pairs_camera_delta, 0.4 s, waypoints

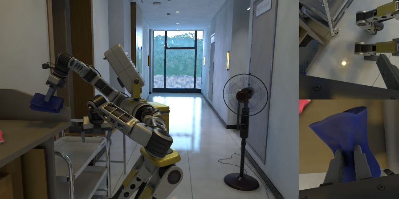R -486 -4 1171, -46 88 14, 0 -15 99, 17. L -237 174 1090, -16 75 64, 96 -3 27, 99. Base. Camera 1312, 0 -99 -15

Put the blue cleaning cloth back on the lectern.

R: position x=-38 y=+74 z=+2 rotation rx=-0.1 ry=-0.1 rz=+0.0 grip=-7 | L: position x=-1 y=+0 z=+0 rotation rx=+0.1 ry=+0.0 rz=+0.0 | base forward=+0 left=+0 turn_left=+0.0
